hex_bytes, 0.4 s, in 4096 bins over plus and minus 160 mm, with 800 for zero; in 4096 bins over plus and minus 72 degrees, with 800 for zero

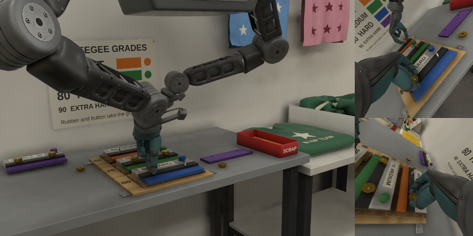R -107 336 1212, 0 100 -1, -98 0 -20, 15, tips 12 32 124, 25 60 125, 7 63 126, -10 43 55. L -77 336 964, 1 100 -1, 19 -1 -98, 24, tips 15 -27 125, 24 -66 126, 6 -67 125, -10 -40 66. Base. Camera 1236, -1 21 98, 100 3 0

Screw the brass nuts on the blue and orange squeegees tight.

7F77F97FE8027F88B9FEB81E7ED80D8008008008008008008008008007F8804801803809745F6681478A7DC7FC8447EF7FF82D7EC8008017ED800800800
